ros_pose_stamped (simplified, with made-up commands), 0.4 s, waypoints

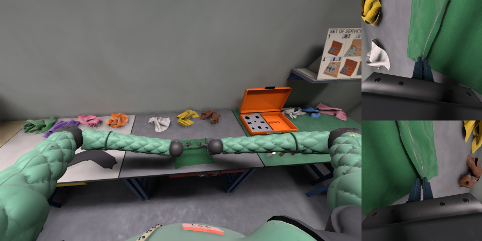R 629 -241 833, 58 0 -82, 82 -1 58, 8. L 633 -15 833, 57 0 -82, -82 0 -57, 2. Base. Head -5 44. Camera 145 -10 1582, 71 -6 -70, -9 -100 0
right_pose: {position: {x: 0.6289, y: -0.2410, z: 0.8325}, orientation: {x: 0.677, y: 0.672, z: 0.213, w: 0.214}}
right_gripper: {position: 0.0078}
left_pose: {position: {x: 0.6326, y: -0.0152, z: 0.8328}, orientation: {x: -0.673, y: 0.676, z: -0.213, w: 0.212}}
left_gripper: {position: 0.0018}
base: {forward: 0.0000, left: 0.0000, turn_left: 0.000}
head: {pan: -0.088, tilt: 0.767}

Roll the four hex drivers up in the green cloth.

right_pose: {position: {x: 0.6288, y: -0.2409, z: 0.8323}, orientation: {x: 0.677, y: 0.672, z: 0.212, w: 0.212}}
right_gripper: {position: 0.0048}
left_pose: {position: {x: 0.6327, y: -0.0149, z: 0.8327}, orientation: {x: -0.674, y: 0.676, z: -0.212, w: 0.209}}
left_gripper: {position: 0.0168}
base: {forward: 0.0000, left: -0.0001, turn_left: 0.000}
